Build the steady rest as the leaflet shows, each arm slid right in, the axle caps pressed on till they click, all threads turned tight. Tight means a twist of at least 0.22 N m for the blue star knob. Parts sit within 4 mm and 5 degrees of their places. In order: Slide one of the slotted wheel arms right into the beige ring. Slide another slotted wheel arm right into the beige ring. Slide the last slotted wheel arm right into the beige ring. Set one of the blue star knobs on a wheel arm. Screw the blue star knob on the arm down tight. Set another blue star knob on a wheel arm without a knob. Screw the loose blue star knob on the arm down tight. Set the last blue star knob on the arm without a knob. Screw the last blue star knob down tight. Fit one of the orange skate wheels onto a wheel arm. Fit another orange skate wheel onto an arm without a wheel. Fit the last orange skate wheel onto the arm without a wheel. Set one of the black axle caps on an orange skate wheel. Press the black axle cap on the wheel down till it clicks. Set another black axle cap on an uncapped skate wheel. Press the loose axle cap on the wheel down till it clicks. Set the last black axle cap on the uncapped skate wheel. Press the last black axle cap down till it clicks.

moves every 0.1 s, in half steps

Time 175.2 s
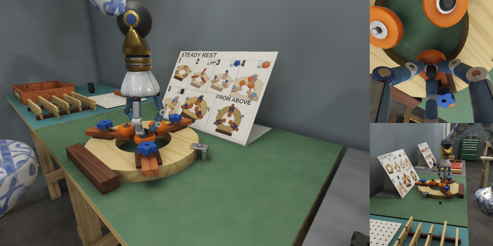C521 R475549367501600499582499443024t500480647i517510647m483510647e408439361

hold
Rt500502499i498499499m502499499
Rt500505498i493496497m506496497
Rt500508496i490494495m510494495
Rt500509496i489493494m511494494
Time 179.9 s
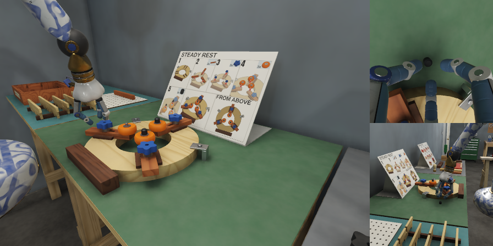C521 R427557410500596529585485551031t500476647i521512647m480511647e394432354

hold
hold
R501518508498502500500
R500536514496502501500
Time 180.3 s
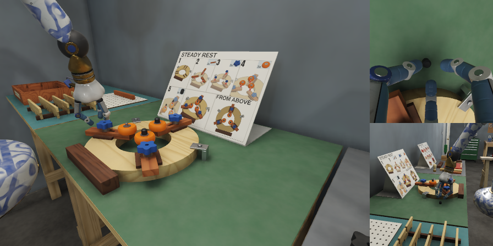C521 R427558411500596529585485551031t500476647i521512647m480511647e394433356

R499542518
R498534514t500503500i498499500m502499500
R501518506t500503499i496498498m504498498
R500506500t500502500i498499500m502499500
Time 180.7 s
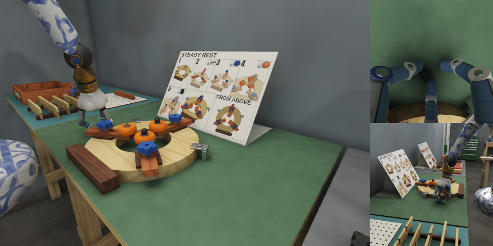C521 R427566414500596527585486551028t500478646i519511647m481511646e398436362

R499500496i499499500m501500500
Rt500503499i496498499m504498499
Rt500504499i495497498m505497498
Rt500503499
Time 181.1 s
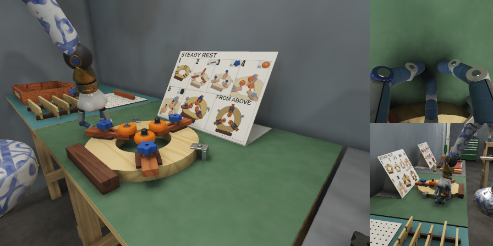C521 R427566413500596528585486551021t500481645i516509645m484509645e398436362

Rt500502500i497498499
Rm502499499
Rt500502499i498499499
Rt500503499m502498499
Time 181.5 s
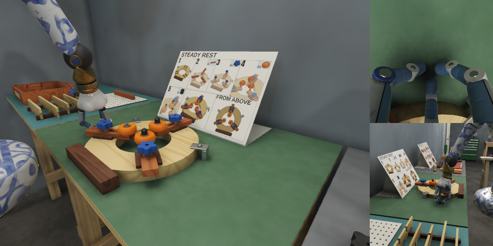C521 R427566413500596528585486551017t500482646i513507644m486508645e398436362

hold
Ri499500500
hold
R500490498
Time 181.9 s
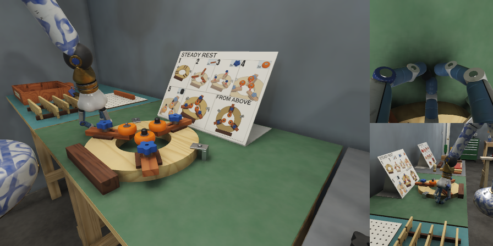C521 R427566413500596528585486551015t500483645i512507644m486509645e398436362

R502470498500504500500m502498499
R505444493498514502500
R510422488496526503500
R523416479494536503500
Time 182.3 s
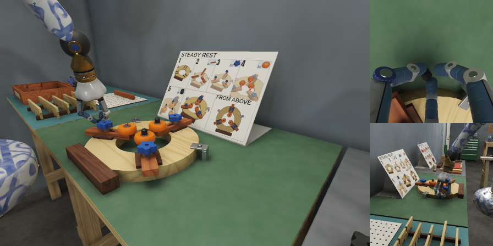C521 R428555412502596527590487542015t500483645i512507644m486509645e391432355

R538420466494544503500e466478444
R554436454494550503500
R567456444496554503500
R576476439496554501500
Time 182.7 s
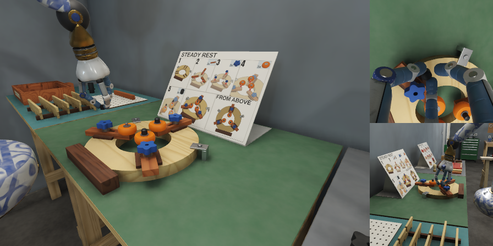C521 R439541403508597524599489509015t500483645i512507644m486509645e388428344

R580490436498552500500
R580502436500550500500
R576508437500546500500
R561518449500538498500
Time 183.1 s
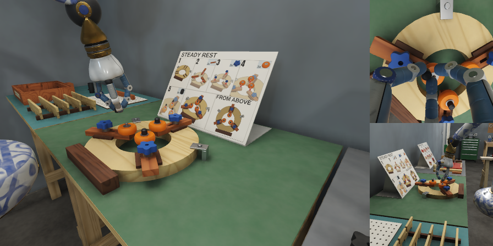C521 R455540389516597520596490473015t500483645i511507644m486509645e390428344

R538530468500528498500
R518530485500516498500
hold
hold
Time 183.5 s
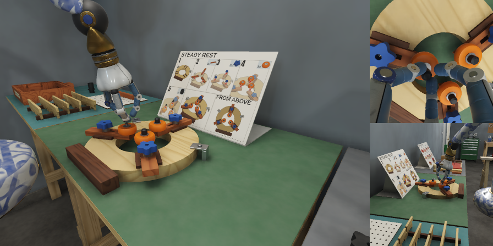C521 R461545384519597517591489460015t500483645i511507644m486509645e393430348

hold
hold
hold
R500500502
Rm502497499
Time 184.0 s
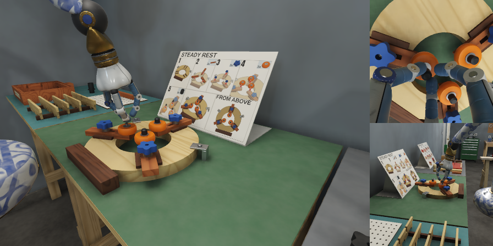C521 R461545385519597517591489461015t500483645i511507644m486509645e393430348

Rm502497500
hold
hold
R500504500502500498500t500503499i499499500
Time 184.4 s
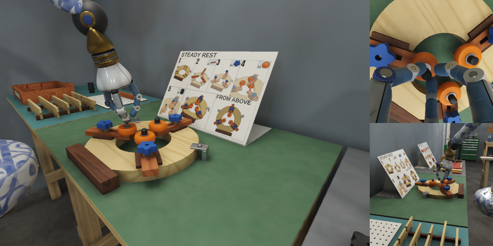C521 R461545385519597517591489461015t500483645i511507644m486508646e393430348

R500508498503500495500
R500512498504500497500
R500514500m503496498
hold
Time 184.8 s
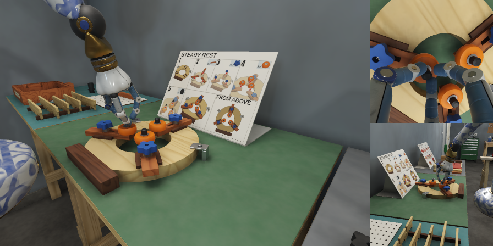C521 R461548385521596519591488461014t500484645i511506644m486508646e394430349

R500502500
hold
hold
Rm502497499
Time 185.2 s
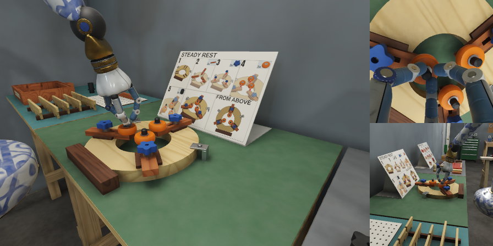C521 R461548385521596519591488461014t500483645i511506644m486508646e394430349

Rt500501500m501499500
Rt500499500m499500500
Rt500498500i501501500m499501500
Rt500498500i502501500m498501500
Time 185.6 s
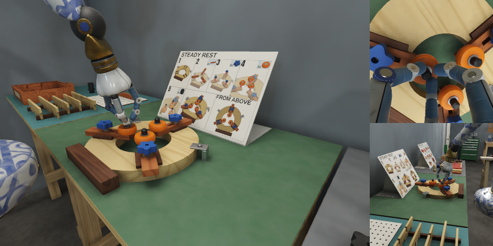C521 R461548385521596519591488461016t500482646i511506644m485509646e394430349

Rt500497500i503502500m497501500
Rt500495500i506504501m495502500
Ri507504501m495503500
Rt500496501i507504502
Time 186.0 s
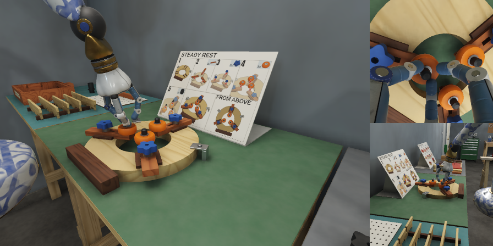C521 R461548385521596519591488461026t500478646i516509645m481511646e394430349

Ri505503502m497502501
R500498500
R500490500i502501501
R500484500496500503500t500502500i499499500m502499500
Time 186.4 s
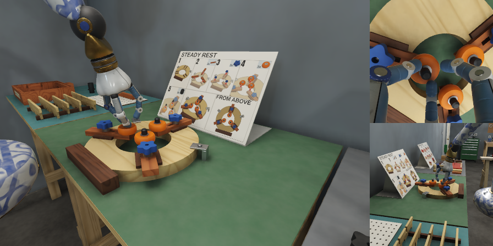C521 R461547385521596519591488460033t500475647i520512646m479513647e393430348

R498486498491500509500t500503499i497498499m504497499
R498492498486500516500t500502500i498499500m502499500
R500494498482500519500t500502499m502499499e504516544
R498496498482500519500t500505499i495497498m505497498
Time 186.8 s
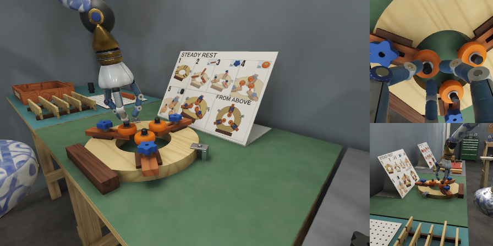C521 R460545384511599510592493461028t500478646i519511646m481511646e393432353

R496496499482500517500t500504500i497498500m503498500
R498496498484500514500t500501500i497498499m502498500
R500498500491500509500t500499501i501500501m499500501
Rt500501500i499500500m501499500
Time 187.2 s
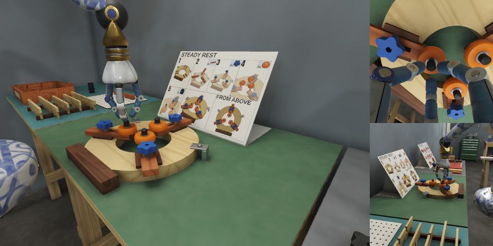C521 R459544384502600500592499462021t500481646i515509646m484509646e395435360

Rt500505498i495497498m505497498
Rt500504501i497499501m503499501
Rt500503501i498499501m503499501
Rt500502501i499499501m502499501
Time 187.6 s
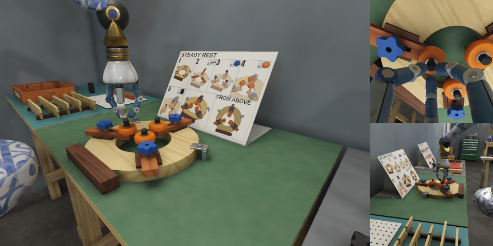C521 R459544384501600500592499461015t500484647i513508646m487508646e395435360

Rt500505500i497498500m504498500
Rt500505500i496498500m504497500
Rt500505500i497498500m504498500
Rt500505500i496498500m504497500
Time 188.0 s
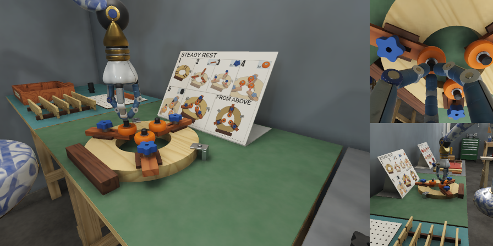C521 R459544384501600500592499461006t500490647i510506646m491505647e395435360

Rt500505500i496498500m504497500
Rt500505500i496498500m504497500
Ri496497500m504498500
Rt500503498i497498498m504498498
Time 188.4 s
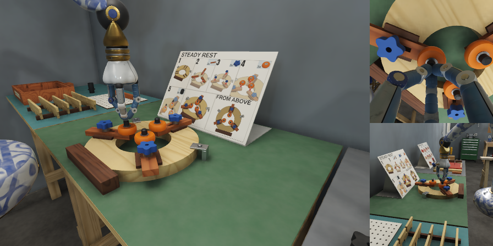C521 R459544384501600500592499461000t500493648i507505648m493504648e395435360

R500506500t500506497i494496497m507496496
R500510500
R500512500
R500512500
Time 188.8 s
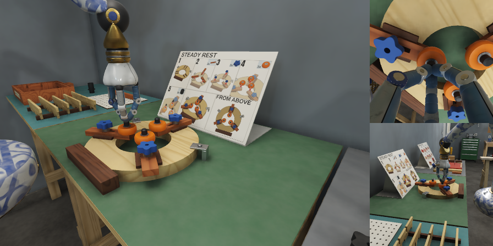C521 R459546383501600500592499461000t500493647i507504647m494504647e396435361

R500516500t500508496i492495495m509494495
R500518500
R498516502
R498512502
R500502502
